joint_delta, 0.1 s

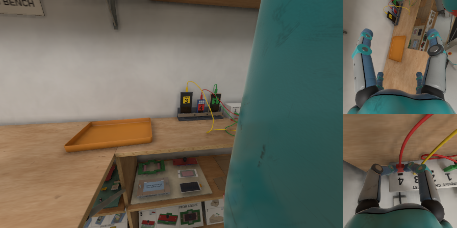R joints -30 55 65 47 71 -62 -76, 36 -921 49, 42 -41 -81, 88 -2 47, 99, tips 0 -15 121, 18 0 122, 0 97 107, -98 0 106. L joints 73 45 -20 122 -77 76 -89, 343 41 443, 6 -83 -55, -100 -2 -9, 126, tips 0 73 123, 73 0 123, 0 -73 123, -73 0 123. Torso joints 467. Base. Head -57 20. Camera 126 -79 281, 51 -79 -34, -84 -54 0

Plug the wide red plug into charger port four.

R521528492452501498489485t500512493i479500488m500501499r500500500 B500500500
